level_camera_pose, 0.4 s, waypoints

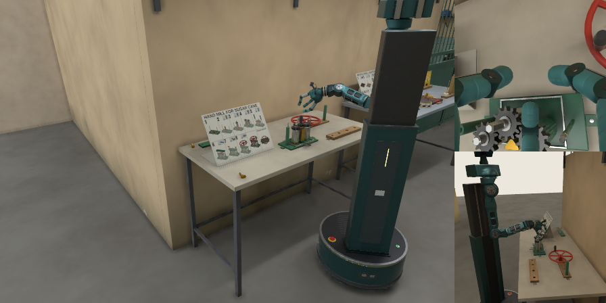R 475 582 1955, -57 72 38, 79 61 2, 40, tips 0 -28 152, 25 14 153, -24 14 153. Base. Camera 797, -1 41 91, 100 3 0
R619645739443572538579561502040t500500500i500500500m500500500 B500500500

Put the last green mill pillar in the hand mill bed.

R643647769453562563567571479040
